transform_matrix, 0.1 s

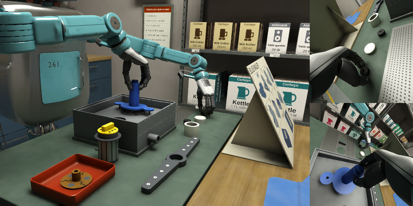R 460 32 165, 0 0 -100, 54 84 0, 23, tips 15 26 124, 24 69 126, 6 60 125. L 616 342 22, 0 1 -100, -77 64 1, 36, tips 14 -21 124, 24 -73 125, 7 -73 125. Base. Camera 932 -725 348, -45 85 -26, 88 47 3
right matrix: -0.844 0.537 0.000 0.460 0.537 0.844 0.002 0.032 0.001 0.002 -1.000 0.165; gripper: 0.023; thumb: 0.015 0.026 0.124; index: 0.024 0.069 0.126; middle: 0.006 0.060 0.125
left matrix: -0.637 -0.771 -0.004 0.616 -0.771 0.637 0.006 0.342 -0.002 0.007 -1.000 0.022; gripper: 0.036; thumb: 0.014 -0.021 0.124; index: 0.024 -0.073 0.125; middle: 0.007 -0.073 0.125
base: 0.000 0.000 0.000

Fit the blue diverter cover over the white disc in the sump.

right matrix: -0.866 0.500 0.000 0.456 0.500 0.866 0.002 0.030 0.001 0.002 -1.000 0.164; gripper: 0.009; thumb: 0.018 0.041 0.121; index: 0.022 0.055 0.122; middle: 0.006 0.058 0.124
left thumb: 0.015 -0.021 0.124; index: 0.024 -0.072 0.125; middle: 0.007 -0.072 0.125
